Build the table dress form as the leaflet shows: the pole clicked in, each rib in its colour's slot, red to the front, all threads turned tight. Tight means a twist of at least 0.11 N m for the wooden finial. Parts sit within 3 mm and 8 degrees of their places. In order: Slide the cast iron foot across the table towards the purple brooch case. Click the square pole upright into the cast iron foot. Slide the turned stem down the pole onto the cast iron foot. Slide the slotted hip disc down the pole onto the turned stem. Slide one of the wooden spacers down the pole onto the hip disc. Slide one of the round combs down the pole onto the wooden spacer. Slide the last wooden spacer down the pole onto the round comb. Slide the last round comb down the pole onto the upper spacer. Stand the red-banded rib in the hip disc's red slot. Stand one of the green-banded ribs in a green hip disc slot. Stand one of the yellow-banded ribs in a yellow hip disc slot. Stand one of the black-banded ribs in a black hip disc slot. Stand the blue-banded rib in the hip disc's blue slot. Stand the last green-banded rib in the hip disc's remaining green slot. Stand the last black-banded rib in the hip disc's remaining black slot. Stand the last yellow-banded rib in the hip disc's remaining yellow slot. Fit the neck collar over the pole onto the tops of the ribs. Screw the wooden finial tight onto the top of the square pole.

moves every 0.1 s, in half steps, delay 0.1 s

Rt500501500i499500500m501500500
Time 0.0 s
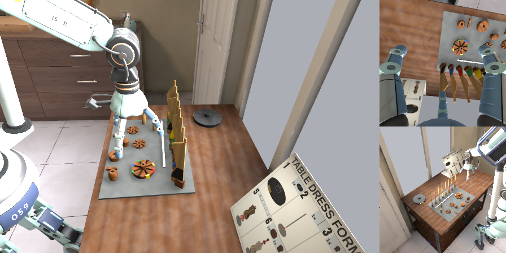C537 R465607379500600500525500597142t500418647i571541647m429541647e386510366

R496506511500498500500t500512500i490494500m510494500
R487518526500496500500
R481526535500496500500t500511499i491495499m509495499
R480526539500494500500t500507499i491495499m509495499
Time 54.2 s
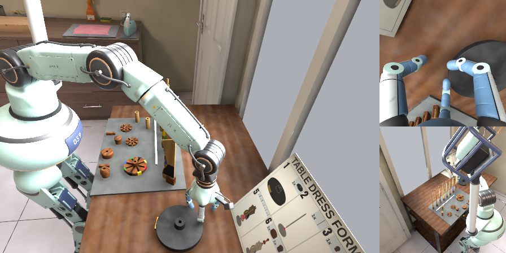C537 R517670360502600499404502471051t500457647i518511639m472524646e452560394

R444514483503516505500i525540505m496506500
R456522487504510503500i528532504m500509500
R460526488504506503500i530530504m503508500
R443526487504508503500i532532503
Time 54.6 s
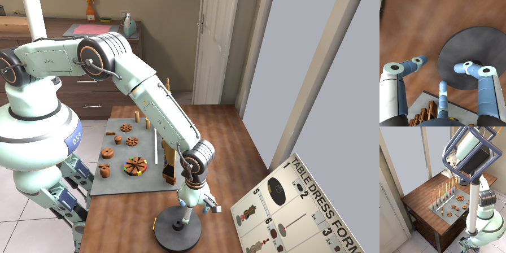C537 R511669358501600498402501478062t500457647i521521641m462523647e450555393

R432526484504510503500i532535503m505506500
R425530485i533538502m505503500
R423532487506508501500i530541500m507501499
R423532489i525549500m508500499
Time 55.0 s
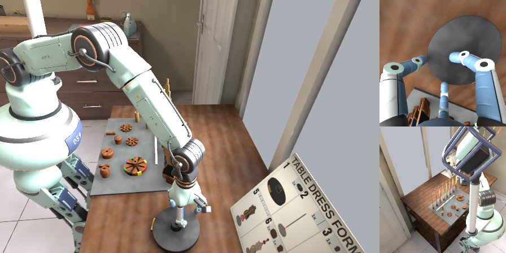C537 R502668356501600496402500480075t500457647i546500643m461527647e446548392

R427532496t500501500i513555499m508499499
R443532501508508502500t500501500i499532495m503498500
R461528500t500520499i486486503m509488498
R475526501t500535495i468464502m520480492
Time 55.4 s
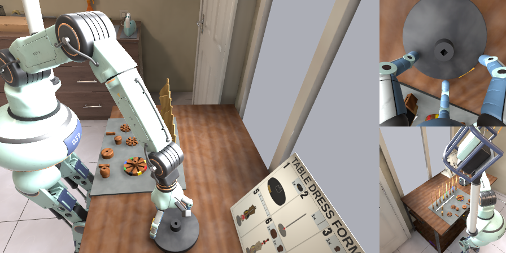C537 R492669355505600498402505483104t500440646i558554643m468526646e442543390

Rt500545491i458457496m529477485
Ri460462494m522484488
Rt500529493m520489490
R507518507t500501502i477472497m499501503
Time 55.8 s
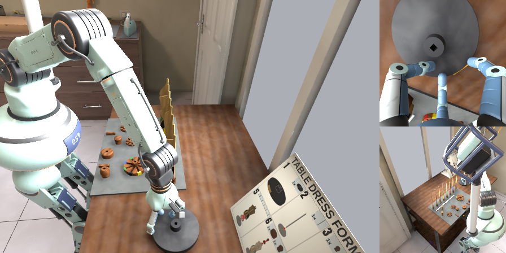C537 R488670354503600498401503485041t500481638i542538645m492504635e441542389

R508498512t500487507i488479501m486509509
R508478512t500481508i497484502m480512510
R509464508t500481506i502487502m481511507
R508460502i505493500
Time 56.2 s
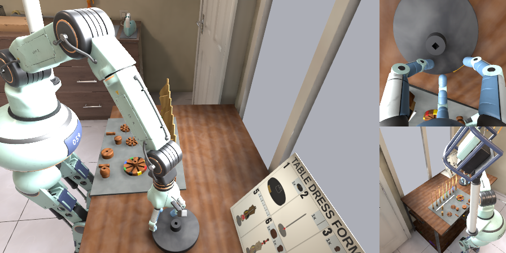C537 R489666355500600499401500484051t500469644i538526647m480512643e441541390

R508466491t500503499i494495499m503498498
R514474482t500517494i478487494m519489490
R523482474t500494501i496497500m491505502
R526492472i503501500
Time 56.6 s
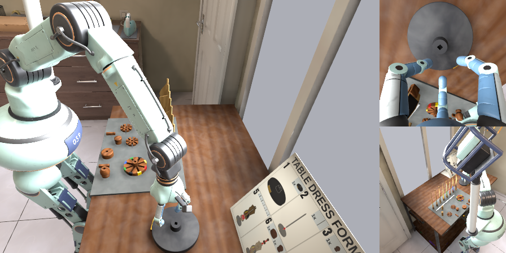C537 R493659352500600500401500484037t500473643i527516645m483510641e440539390

R516500483i509505502m481511506
hold
Rt500499500
R500500500
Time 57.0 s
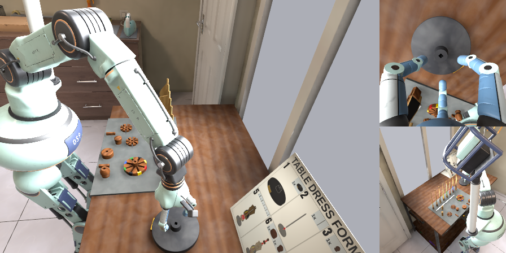C537 R495659350500600500401500484068t500458647i536521647m464521647e441541389

R500500500
hold
R508500489
R521496478
R516498481
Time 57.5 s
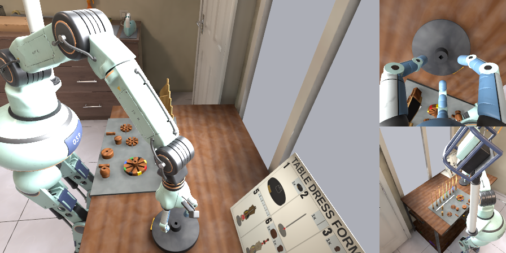C537 R497658347500600500401500484068t500458647i536521647m464521647e441543388

R505500493
hold
hold
Rt500495500i504503500m495503500
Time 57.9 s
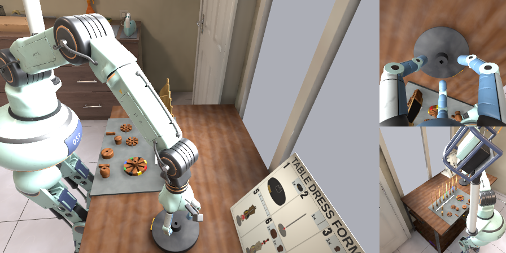C537 R498658346500600500401500484068t500458647i536521647m464521647e442544388

Rt500483500i515509500m485509500
Rt500472500i524514500m475514500
Rt500466499i527516500m473516500
Rt500464493i533519492m467519492
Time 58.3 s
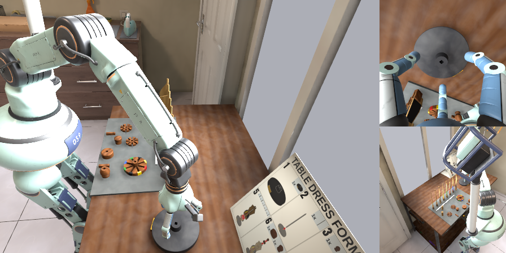C537 R498658346500600500401500484119t500431647i558533648m442534648e442544388

Rt500465484i535520483m465520483
Rt500471482i529517482m471516482
Rt500484488i518510487
Rt500492493
